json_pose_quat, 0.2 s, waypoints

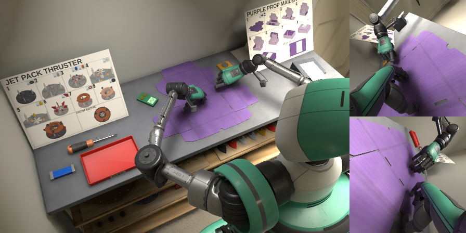R 635 -143 1, 42 10 -90, -4 100 9, 32, tips 14 14 108, 16 79 109, 6 44 74, -10 40 66, -22 39 60. L 572 47 16, 15 0 -99, -13 99 -2, 75, tips 14 -3 125, 20 -92 125, 4 -93 125, -12 -95 122, -28 -93 108. Base. Camera -149 503 1035, 55 -27 -79, -43 -90 1
{"right": {"position": [0.635, -0.143, 0.001], "rotation": [0.215, -0.010, 0.975, 0.047], "gripper": 0.032, "thumb": [0.014, 0.014, 0.108], "index": [0.016, 0.079, 0.109], "middle": [0.006, 0.044, 0.074], "ring": [-0.010, 0.040, 0.066], "little": [-0.022, 0.039, 0.060]}, "left": {"position": [0.572, 0.047, 0.016], "rotation": [0.076, -0.068, 0.995, -0.007], "gripper": 0.075, "thumb": [0.014, -0.003, 0.125], "index": [0.020, -0.092, 0.125], "middle": [0.004, -0.093, 0.125], "ring": [-0.012, -0.095, 0.122], "little": [-0.028, -0.093, 0.108]}, "base": [0.000, 0.000, 0.000]}

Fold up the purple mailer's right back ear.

{"right": {"position": [0.637, -0.136, 0.000], "rotation": [0.212, -0.010, 0.976, 0.047], "gripper": 0.036, "thumb": [0.017, 0.010, 0.109], "index": [0.016, 0.080, 0.109], "middle": [0.006, 0.044, 0.075], "little": [-0.021, 0.039, 0.060]}, "left": {"position": [0.573, 0.048, 0.008], "rotation": [0.072, -0.068, 0.995, 0.003], "gripper": 0.076, "thumb": [0.015, -0.002, 0.124], "index": [0.021, -0.093, 0.125], "middle": [0.004, -0.094, 0.125], "little": [-0.028, -0.096, 0.107]}}
